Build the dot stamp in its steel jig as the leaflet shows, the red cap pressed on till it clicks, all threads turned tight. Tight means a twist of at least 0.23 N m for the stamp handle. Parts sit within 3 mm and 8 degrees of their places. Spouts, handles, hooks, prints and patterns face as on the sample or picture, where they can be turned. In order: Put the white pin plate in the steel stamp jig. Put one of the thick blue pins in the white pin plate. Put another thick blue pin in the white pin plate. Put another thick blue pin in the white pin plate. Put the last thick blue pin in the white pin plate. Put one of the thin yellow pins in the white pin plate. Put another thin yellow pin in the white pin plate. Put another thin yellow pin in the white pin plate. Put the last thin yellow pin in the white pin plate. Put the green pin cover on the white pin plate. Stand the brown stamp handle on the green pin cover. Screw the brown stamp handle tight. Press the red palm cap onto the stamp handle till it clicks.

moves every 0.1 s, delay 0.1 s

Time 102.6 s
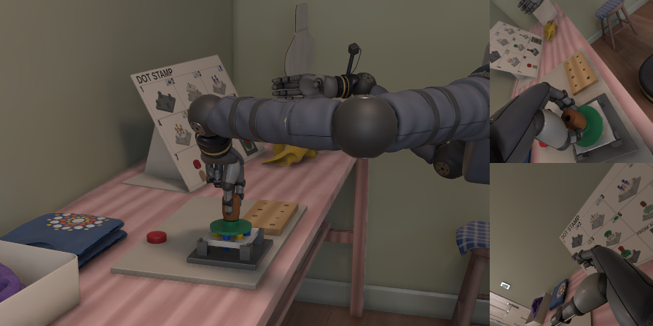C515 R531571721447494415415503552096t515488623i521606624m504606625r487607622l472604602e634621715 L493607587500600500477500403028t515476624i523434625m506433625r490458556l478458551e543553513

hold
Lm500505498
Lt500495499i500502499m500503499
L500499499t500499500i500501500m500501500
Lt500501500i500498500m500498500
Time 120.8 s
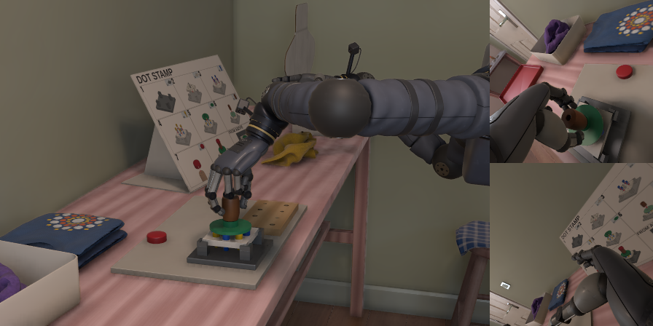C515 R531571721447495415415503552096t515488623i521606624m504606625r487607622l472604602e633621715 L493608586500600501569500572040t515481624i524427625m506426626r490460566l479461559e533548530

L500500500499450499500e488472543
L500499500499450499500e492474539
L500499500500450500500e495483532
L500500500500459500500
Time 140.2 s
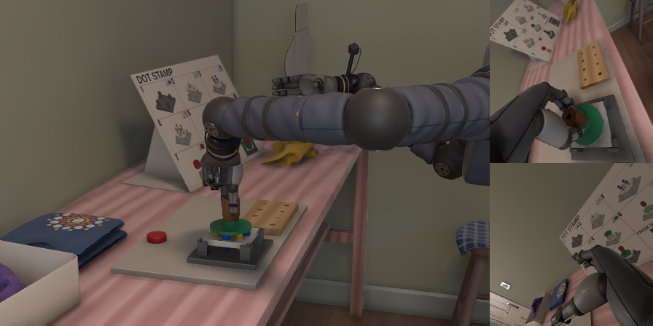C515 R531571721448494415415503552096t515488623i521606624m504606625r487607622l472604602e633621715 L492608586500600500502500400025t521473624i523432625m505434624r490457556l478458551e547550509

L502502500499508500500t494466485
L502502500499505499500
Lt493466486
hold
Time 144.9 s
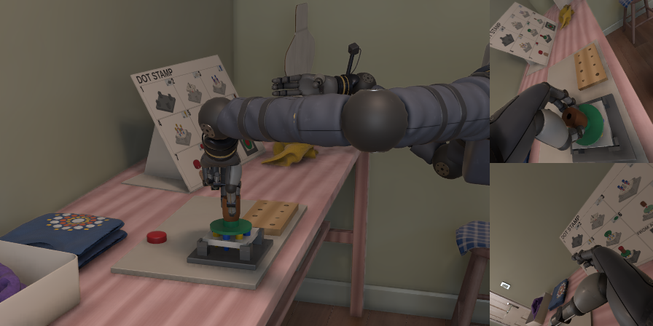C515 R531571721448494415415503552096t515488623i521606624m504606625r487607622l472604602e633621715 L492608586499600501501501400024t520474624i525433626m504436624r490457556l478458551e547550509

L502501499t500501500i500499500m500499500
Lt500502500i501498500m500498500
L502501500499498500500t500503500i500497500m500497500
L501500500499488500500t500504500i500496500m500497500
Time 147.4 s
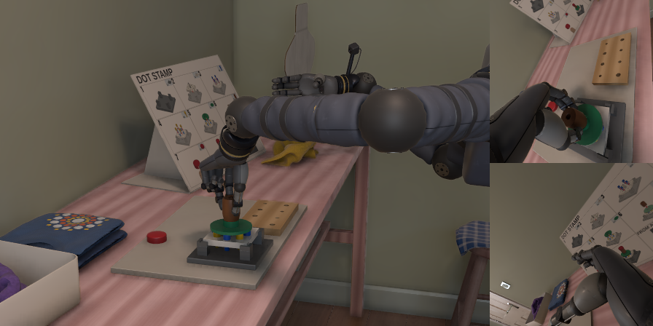C515 R531571721448494415415503552096t515488623i521606624m504606625r487607622l472604602e633622716 L493608586500600500542500409026t516473624i524432625m506433624r490460563l479461556e552549504

Lr500500497
Lt503469488i497518494m500515494r500500497l500500498
Lt502476492i498514496m501511496r500500497l500500498
L500500500500501500500
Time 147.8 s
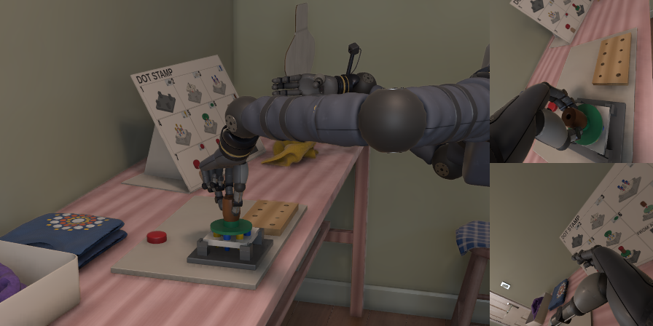C515 R531571721448494415415503552096t515488623i521606624m504606625r487607622l472604602e633622716 L493608586500600500542500409026t515474624i524432625m506433625r490460559l479461553e552549504

L500500500500504500500m500511496r500499498l500499498
L500500500500508500500
L501501500500510500500
L501501500500511500500t501474491i498516496m500512495r499499499l500499499
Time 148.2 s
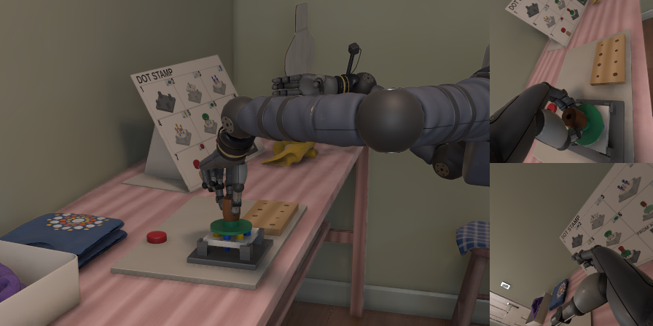C515 R531571721448494415415503552096t515488623i521606624m504606625r487607622l472604602e633622716 L493608586500600500533500406026t517474624i524432625m505434625r491459557l479460552e551549505

L501501500500512500500t501470489i498517495m500514494
L501502500500512500500t500467487i498520494m500515494r499499499l500499500
L502502500499512499500t500466486i498521493m500515494r500498499l500499500
L502502500499512499500
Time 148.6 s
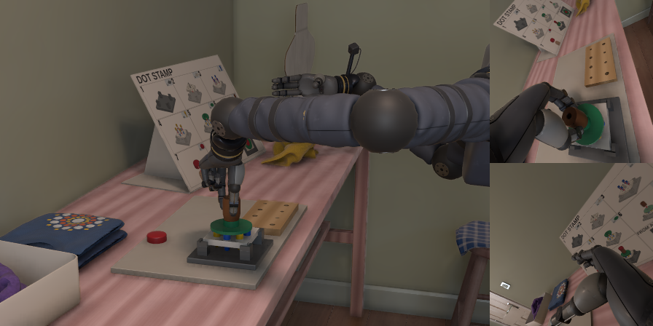C515 R531571721448494415415503552096t515488623i521606624m504606625r487607622l472604602e633622716 L492608586499600501518501402025t518473624i523431625m505435624r490458556l478459551e550550506

L502502500500510500500
L503503500500507500500
Lt497465486m500512495
hold
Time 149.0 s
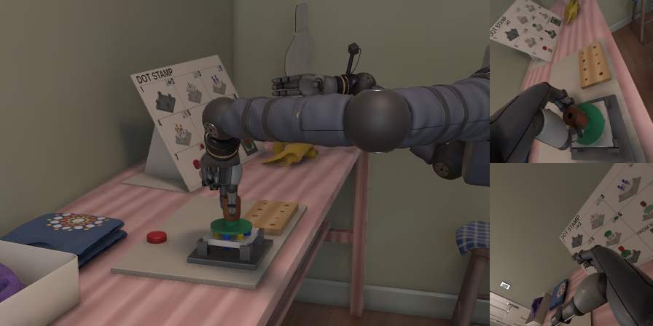C515 R531571721448494415415503552096t515488623i521606624m504606625r487607622l472604602e633622716 L492608586499600501507501400025t519474624i524431625m505437624r490457556l478458551e548550508

hold
L503501499t497482495i499511498m501506498
L502499499t501500500i499500500m501500500
L502499500t501502500i499499500m500499500
Lt500503500i499498500m500498500
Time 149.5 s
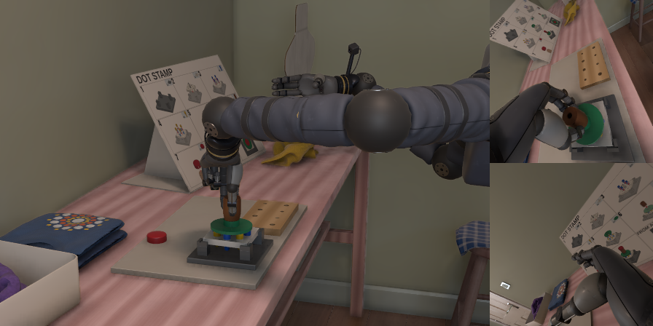C515 R531571721448494415415503552096t515488623i521606624m504606625r487607622l472604602e633622716 L493608586500600500506500400028t520475624i524430626m505435625r490457556l478458551e548550508

Lt500503500i500497500m500497500
L501498500t499508500i500492500m500492500r500501502l500501501
L500490500t497511500i500489500m501485500r500500504l501503503
L499481500t497509500i500493499m501486500r500501503l501502505
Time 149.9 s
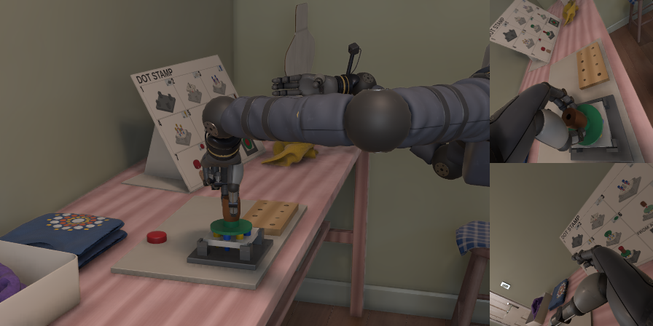C515 R531571721448494415415503552096t515488623i521606624m504606625r487607622l472604602e633622716 L493608586500600500506500400036t519479624i524426626m505430625r490457556l478459551e548550508

L496480502t497505500m501493500r500502506l500501503e498491503
L490484505500499500500r500502505l500500502
L478492511500498500500r500501505l500500502
L466501516500497500500t499500500r500500502
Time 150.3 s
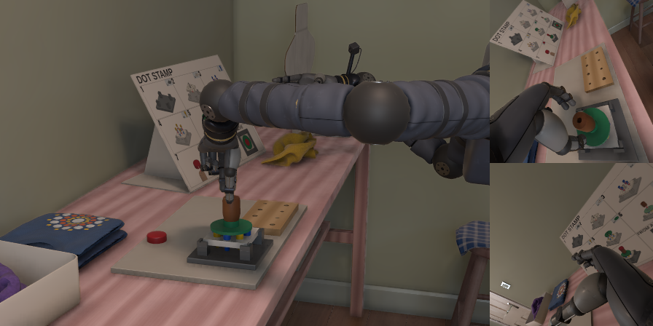C515 R532571721448494415415503552096t515488623i521606624m504606625r487607622l472604602e633621715 L490600588500600500507500400055t516488624i524419625m506418625r490460564l478461556e545546511

L458509520499496500500r500500502l500500502
L454515522499496500500e473503542
L454520523500496500500l501500502e474506547
L456525521500495501500
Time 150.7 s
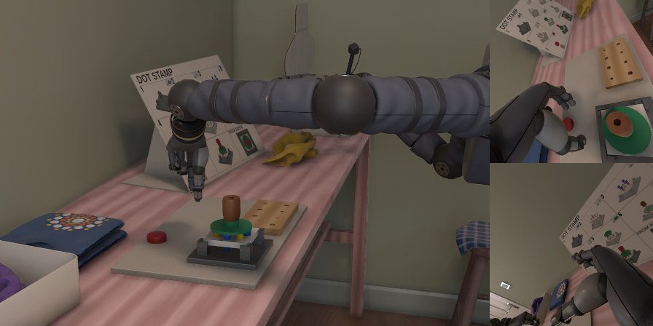C515 R531571721447494415415503552096t515488623i521606624m504606625r487607622l472604602e633621715 L471604596501600500512500401055t515488624i524419625m506418625r490460566l478461558e533548530

L461531518500495501500
L468534515500496501500
L480531509500497501500
L491524504
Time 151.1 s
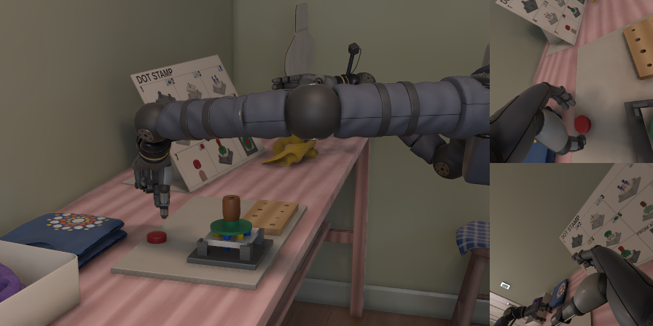C515 R531571721447494415415503552096t515488623i521606624m504606625r487607622l472604602e633621715 L457616603501600500518500402055t515488624i524419625m506418625r490460566l479461559e527555545

L497513500500499501500
hold
L500500500
hold
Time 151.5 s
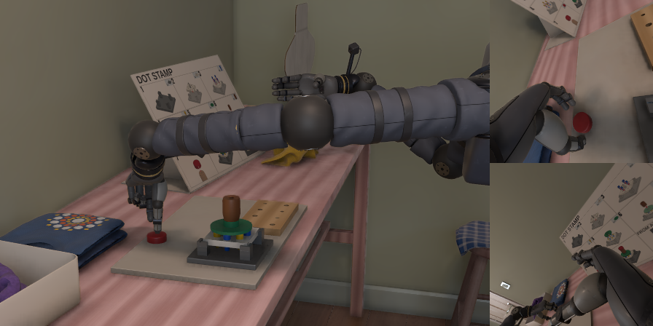C515 R531571721448495415415503552096t515488623i521606624m504606625r487607622l472604602e633621715 L454622604500600500520500402055t515488624i524419625m506418625r490460566l479461559e526560549

hold
hold
hold
L500499500
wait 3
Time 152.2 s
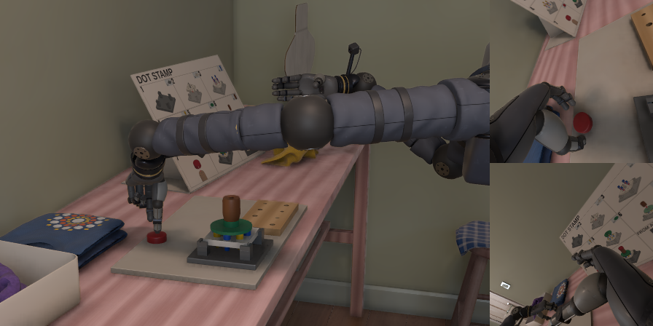C515 R531571721448494415415503552096t515488623i521606624m504606625r487607622l472604602e633621715 L454622604500600500520500402055t515488624i524419625m506418625r490460566l479461559e526560549

L501508501
L501516501
L500518500
L500514500
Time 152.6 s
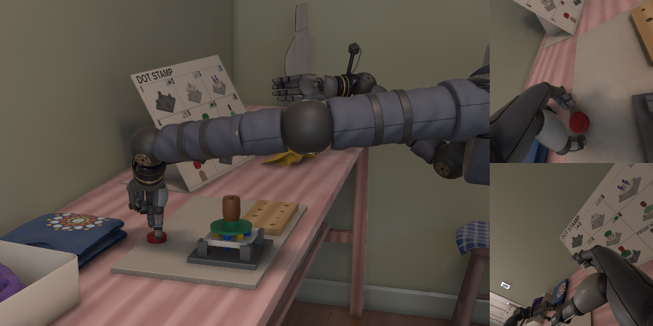C515 R531571721448494415415503552096t515488623i521606624m504606625r487607622l472604602e633621715 L454628605500600500520500402055t515488624i524419625m506418625r490460566l479461559e526563550

L500508500
hold
hold
hold
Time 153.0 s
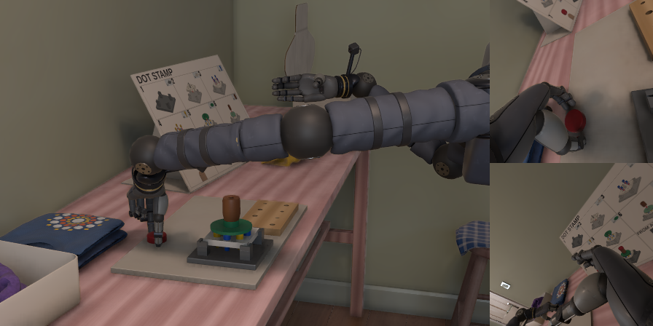C515 R531571721448494415415503552096t515488623i521606624m504606625r487607622l472604602e633621715 L454630605500600500520500402055t515488624i524419625m506418625r490460566l479461559e526564551

Lt500495500i500504500m500504500
Li500505500
Lt500495500i500505500m500504500
Lt500496500i500504500m500504500
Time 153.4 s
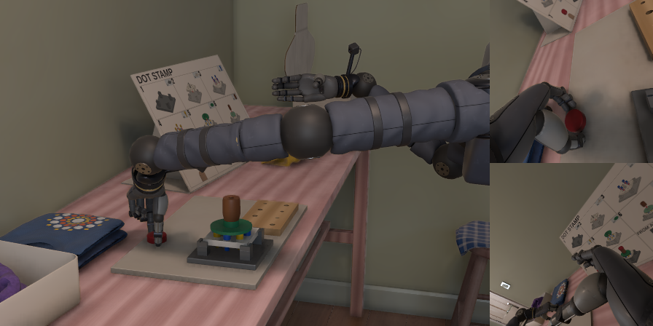C515 R531571721448494415415503552096t515488623i521606624m504606625r487607622l472604602e633621715 L454630605500600500520500402046t515484624i524424625m506422625r490460566l479461559e526564551

Lt500496500i500504500m500504500
Lt500496500i500504500m500504500
Lt500496500i500504500m501504500
Lt500496500i500503500m501504500
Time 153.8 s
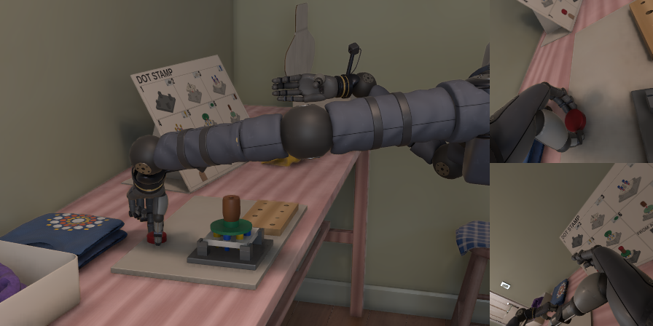C515 R531571721448494415415503552096t515488623i521606624m504606625r487607622l472604602e633621715 L454630605500600500520500402039t515480624i524428625m506426625r490460566l479461559e526564551

Lt500501500i500499500m500504500
Lt500493499i500502500m500502500
Lt502476494i499510498m499509497r500500497l500500498
Lt504462487i498518496m499516494
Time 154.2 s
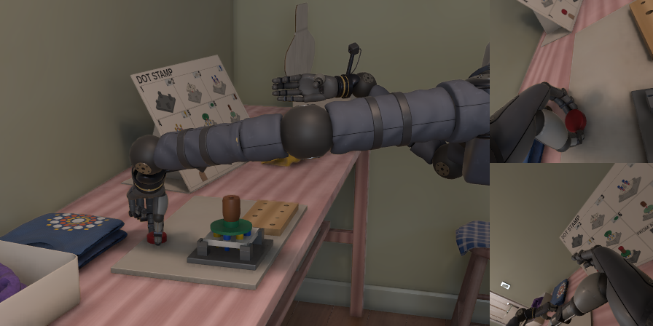C515 R531571721448494415415503552096t515488623i521606624m504606625r487607622l472604602e633621715 L454630605500600500520500402034t515478624i524429625m506429625r490460566l479461559e526564551

Lt503464487i498518495m499517493r500500497l501500497
Lt503463486i498520494m500519493r500500497
L500499500i497521494r500500497l501499498e500497500
L501492500t504462485m500520493r500500497l500500498e500492497
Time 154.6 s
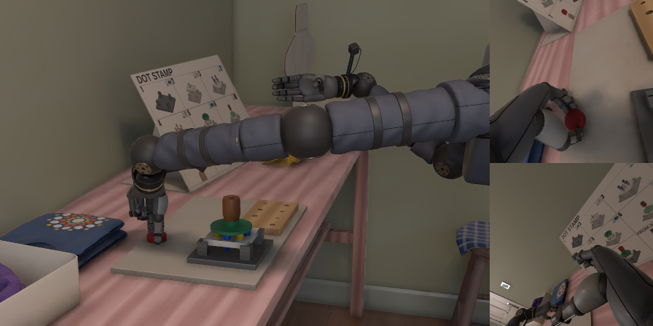C515 R531571721448494415415503552096t515488623i521606624m504606625r487607622l472604602e633621715 L454630605500600500520500402033t515477624i525430625m506429625r490460562l479461556e526564551

L502483499t504461484m499520492r500500497l500500498e502487492
L507474496500499500500t505460483l500500498e503481482
L515467493500498500500t505459482i498521493r500499497l500499498
L524463488500498500500i498522493m499521491
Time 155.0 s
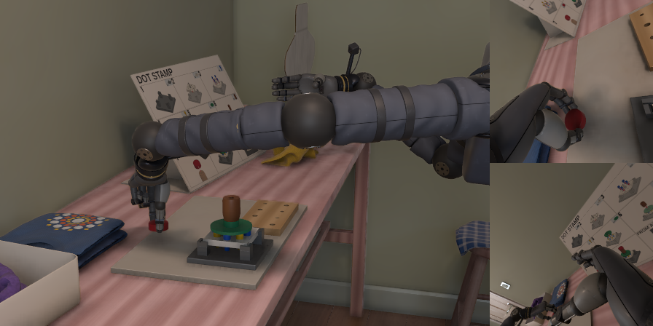C515 R531571721448494415415503552096t515488623i521606624m504606625r487607622l472604602e633621715 L457619603500600500521500402032t515476624i524430625m506429625r490460558l479460553e528555543

L531463485501498500500
L537466483501498500500r499499499l500499499
L540470482500497499500e524481457
L542474481e528483459
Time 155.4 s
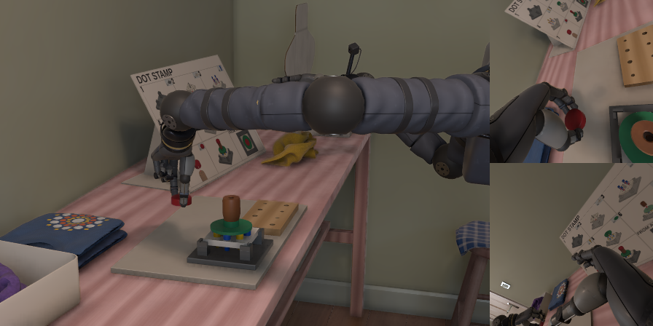C515 R531571721448494415415503552096t515488623i521606624m504606625r487607622l472604602e633621715 L470606597499600500524501403032t515476624i525430625m505429625r490459557l479459552e534548527

L543479480500498499500r500499499l500499499
L540485481500498499500
L535492484500498499500
L524501489
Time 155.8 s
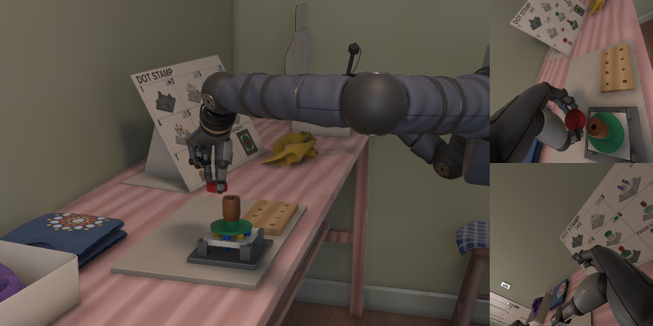C515 R532571721448494415415503552096t515488623i521606624m504606625r487607622l472604602e633621715 L490597588499600501529501404032t515476624i525430625m505429625r490458556l478458551e549545507

L512507494
L504506498
L501503500
hold
